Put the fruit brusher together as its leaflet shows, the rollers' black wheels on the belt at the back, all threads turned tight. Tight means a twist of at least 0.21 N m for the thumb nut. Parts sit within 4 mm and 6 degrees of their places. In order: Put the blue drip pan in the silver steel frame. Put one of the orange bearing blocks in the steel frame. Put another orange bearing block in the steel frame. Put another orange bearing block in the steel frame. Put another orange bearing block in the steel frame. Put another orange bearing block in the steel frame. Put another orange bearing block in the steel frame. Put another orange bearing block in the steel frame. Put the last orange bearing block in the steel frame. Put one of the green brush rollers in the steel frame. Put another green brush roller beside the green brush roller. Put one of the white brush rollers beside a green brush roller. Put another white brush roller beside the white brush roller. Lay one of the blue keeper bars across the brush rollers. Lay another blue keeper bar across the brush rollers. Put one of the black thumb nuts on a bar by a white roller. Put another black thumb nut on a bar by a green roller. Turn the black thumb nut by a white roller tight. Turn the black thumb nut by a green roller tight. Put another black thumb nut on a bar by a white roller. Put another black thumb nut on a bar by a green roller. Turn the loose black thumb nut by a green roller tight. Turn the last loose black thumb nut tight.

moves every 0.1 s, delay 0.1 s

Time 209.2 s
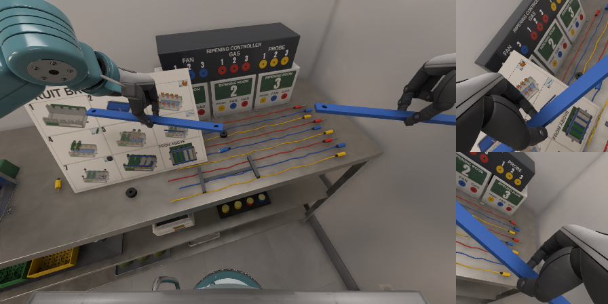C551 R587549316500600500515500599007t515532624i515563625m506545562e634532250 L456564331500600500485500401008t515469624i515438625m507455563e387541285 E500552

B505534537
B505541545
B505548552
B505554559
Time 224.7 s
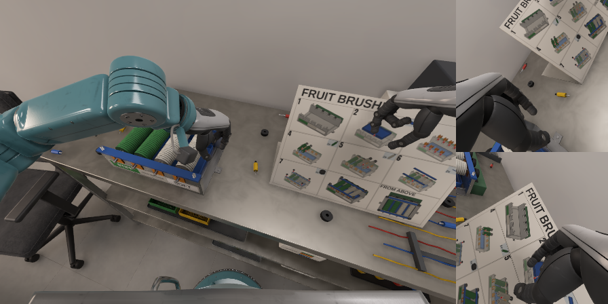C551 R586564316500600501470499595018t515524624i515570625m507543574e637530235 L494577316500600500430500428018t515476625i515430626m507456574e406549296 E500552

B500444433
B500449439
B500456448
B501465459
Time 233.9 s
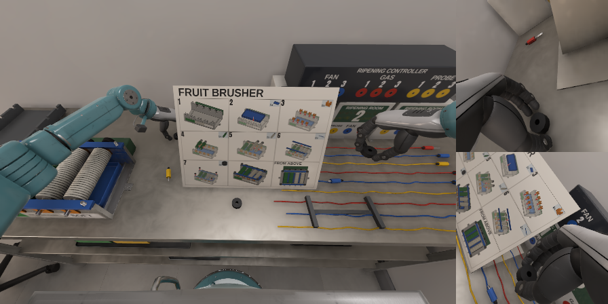C551 R586577316500600500452500588022t515527624i524563625m506564625e637531234 L452618369500600500418500442042t515482624i524425625m506425625e405562291 E500552

L500500500
Lt500497500i500503500m500503500
Lt500495500i500504500m500504500
Li500504500m500504500
Lt500496500i500504500m500504500
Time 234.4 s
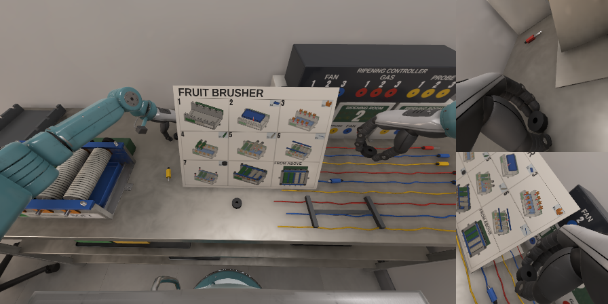C551 R586577316500600500452500588022t515527624i524563625m506564625e637531234 L452618369500600500418500442037t515479624i524427625m506428625e406563291 E500552

Lt500496500i500504500m500504500
Li500504500m500504500
Lt500496500i500504500m500504500
Lt500496500i500504500m500504500
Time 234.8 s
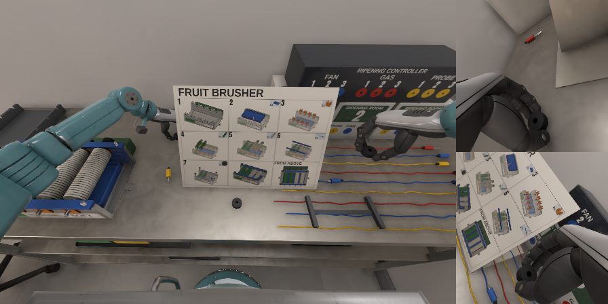C551 R586577316500600500452500588022t515527624i524563625m506564625e637531234 L452618369500600500418500442028t515475624i524432625m506432625e406563291 E500552

Lt500501500i500504500m500504500
Lt500497500i500501500m500501500
Lt501489498i499503499m500503499
Lt502481495i499506498m500505497
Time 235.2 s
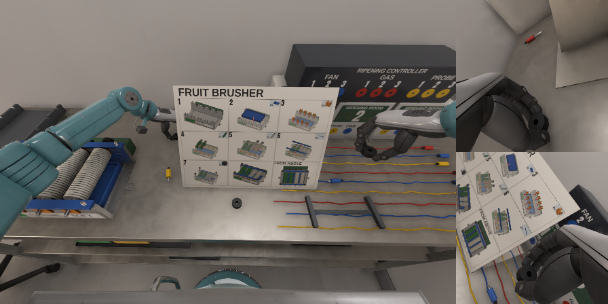C551 R586577316500600500452500588022t515527624i524563625m506564625e637531234 L452618369500600500418500442025t515475625i524435625m506436625e406563291 E500552

L500498500t501482494i499508497m500507496
L500488499t501482494i499511497m500509496e494491501
L499476496500499500500t501483495
L496466486500496500500m499509497
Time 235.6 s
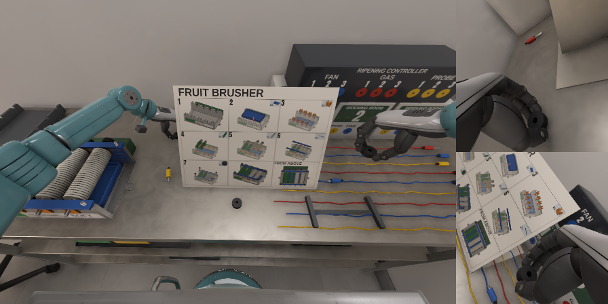C551 R586577316500600500452500588022t515527624i524563625m506564625e637531234 L452616369500600500418501442021t515471624i524434625m507435624e405561292 E500552

L493461475500493500500
L491461466500490500500
L490463462499489500500
L490464460499489500500
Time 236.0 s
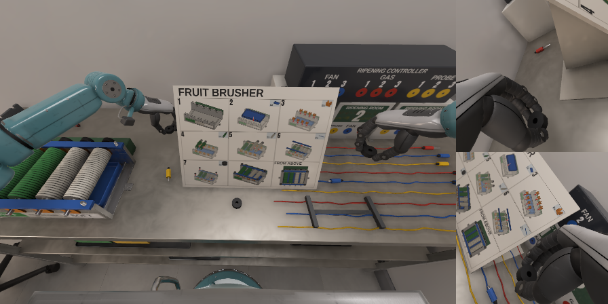C551 R586577316500600500452500588022t515527624i524563625m506564625e637530234 L450601360500600501424501435021t515471624i525435625m506436625e392555285 E500552

L490464460499489500500
L491465461499489499500
L492468465499490499500
L493475473499492500500
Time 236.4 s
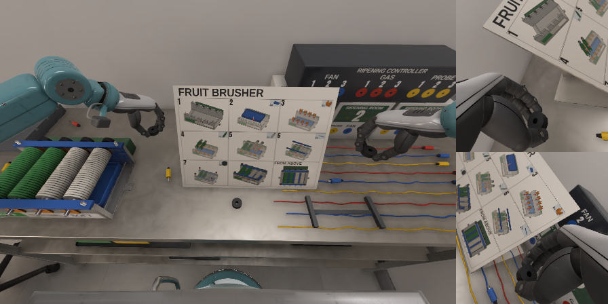C551 R586577316500600500452500588022t515527624i524563625m506564625e637530234 L445585342500600501436501423021t515471624i525435625m506436625e379547273 E500552

L495483482499494500500
Rt503517495i498489496m499494498 L498492491
hold
hold
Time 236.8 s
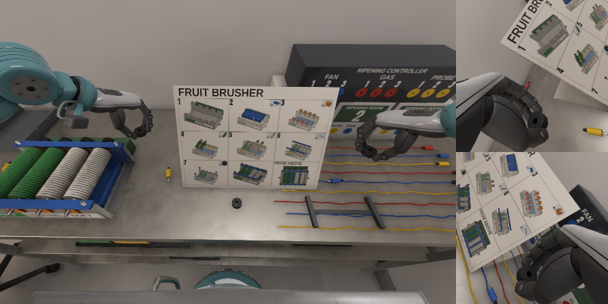C551 R586577316500600500452500588022t516527624i524563625m506564625e637530234 L443577334500600500444500417021t515471624i525435625m506436625e375543268 E500552

hold
L500499500 B499503500
Lt503482495m500508498 B498510500
L499500500 B495519500
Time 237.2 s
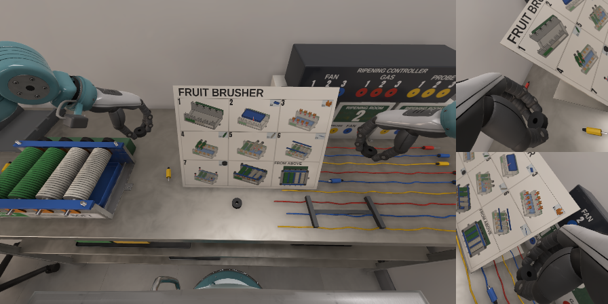C551 R586577316500600500452500588021t516527624i524563625m505564625e636530234 L443577334500600500444500417021t515471624i525435625m506436625e375543267 E500552

B493528500
B491536500
B489543499
B487549499
